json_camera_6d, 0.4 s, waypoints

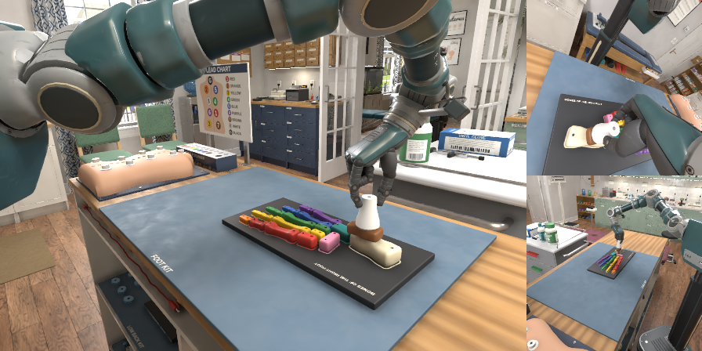R 195 45 599, 3 95 31, -98 8 -16, 14, tips 16 26 125, 15 65 126, 7 45 62, -10 43 56, -22 42 51. Base. Camera 362, -4 -95 -30
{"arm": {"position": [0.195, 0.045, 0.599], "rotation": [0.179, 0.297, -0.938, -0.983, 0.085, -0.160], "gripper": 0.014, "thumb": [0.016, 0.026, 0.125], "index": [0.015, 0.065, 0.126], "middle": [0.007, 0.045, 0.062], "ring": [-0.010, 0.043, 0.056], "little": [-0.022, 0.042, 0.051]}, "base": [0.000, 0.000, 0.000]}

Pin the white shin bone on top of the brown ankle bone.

{"arm": {"position": [0.194, 0.034, 0.595], "rotation": [0.179, 0.297, -0.938, -0.983, 0.084, -0.161], "gripper": 0.019, "thumb": [0.016, 0.023, 0.125], "index": [0.015, 0.069, 0.125], "middle": [0.007, 0.045, 0.062], "ring": [-0.010, 0.043, 0.056], "little": [-0.022, 0.042, 0.051]}, "base": [0.000, 0.000, 0.000]}
